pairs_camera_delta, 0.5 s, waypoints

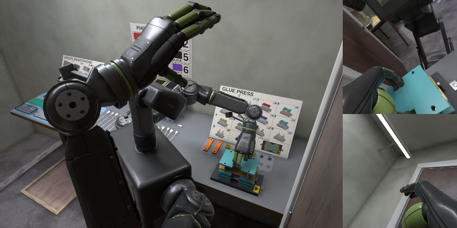R 36 -110 433, 73 -2 68, 28 -90 -33, 96, tips 15 -12 123, 21 106 124, 4 106 125, -13 107 122, -28 104 102. L 301 206 1104, 6 83 55, 47 -51 72, 51, tips 15 -11 124, 24 -77 125, 6 -77 124, -10 -43 56, -22 -42 51. Base. Camera 920, -4 -83 -55

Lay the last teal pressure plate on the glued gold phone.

R: position x=+0 y=+0 z=+0 rotation rx=+0.0 ry=-0.1 rz=+0.1 thumb thumb_x=+0 thumb_y=+0 thumb_z=+0 | L: position x=+0 y=+8 z=+6 rotation rx=+0.0 ry=-0.1 rz=-0.1 grip=-14 thumb thumb_x=+1 thumb_y=-13 thumb_z=-1 index index_x=+0 index_y=+8 index_z=-1 middle middle_x=+0 middle_y=+5 middle_z=-1 ring ring_x=+0 ring_y=+1 ring_z=+1 little little_x=+0 little_y=+0 little_z=+0 | base forward=+0 left=-1 turn_left=+0.0
